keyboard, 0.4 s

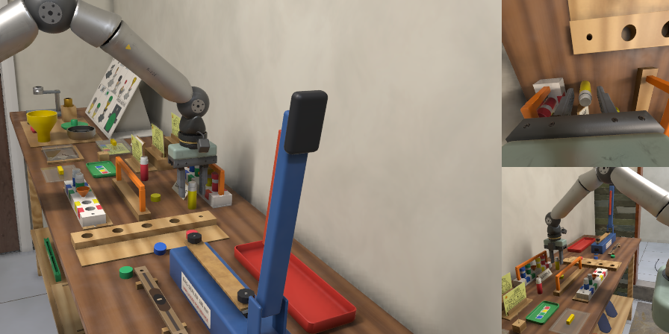R -124 490 1210, 0 100 0, -89 0 -46, 43. Base. Camera 537, 2 33 94, 100 -5 0

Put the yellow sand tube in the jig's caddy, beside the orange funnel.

> x25
